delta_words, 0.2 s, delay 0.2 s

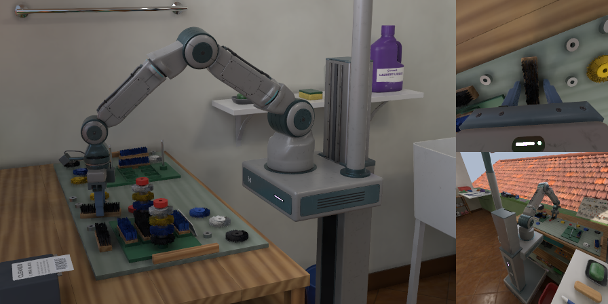R -363 549 1453, 0 100 1, -13 -1 99, 47. Base. Camera 1465, 0 26 97, 100 2 0

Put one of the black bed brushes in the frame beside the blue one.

R right 1 tipaway 0 close 47 B500500500
